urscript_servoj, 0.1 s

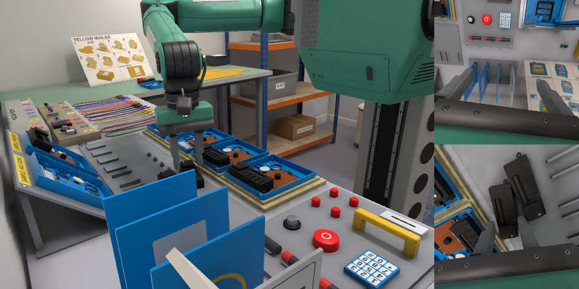R joints 92 24 -104 103 -91 77 -1, 536 -41 31, 0 0 -100, 99 -17 0, 38. L joints 115 61 -95 101 -74 104 -138, 545 366 293, 0 0 -100, 0 100 0, 110. Torso joints 567. Camera 755 533 307, -42 -83 -37, -88 47 -5
servoj([1.6082, 0.4109, -1.8151, 1.7944, -1.5933, 1.3363, -0.0198]) # right
rq_move(167) # right
servoj([2.0084, 1.0620, -1.6496, 1.7704, -1.2991, 1.8232, -2.4065]) # left
rq_move(0) # left
set_torso([0.567])

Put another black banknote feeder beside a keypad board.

servoj([1.5940, 0.4092, -1.8208, 1.7889, -1.6053, 1.3255, -0.0214]) # right
